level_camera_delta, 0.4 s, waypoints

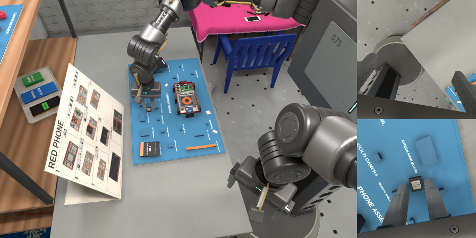R -120 803 663, 0 100 0, -100 0 0, 25. L 178 592 206, 0 100 0, -76 0 65, 110. Base. Camera 836, 0 80 60, 100 0 0

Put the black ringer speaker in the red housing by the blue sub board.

R501498500500557500509 L500500500 B500500500
